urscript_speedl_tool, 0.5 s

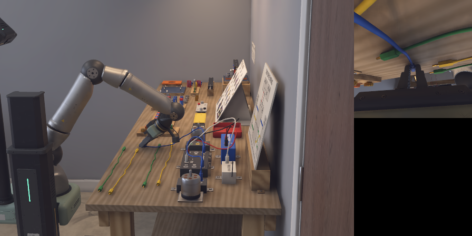R -155 654 2018, -62 71 32, -46 0 -89, 11. Base. Camera 670, 0 26 97, 100 2 0

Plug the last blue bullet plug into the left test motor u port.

speedl(in_tool([-0.068, -0.005, -0.088, 0.00, 0.39, -0.12]), a=5)
rq_move(255)
set_base([0.000, 0.000, 0.000])
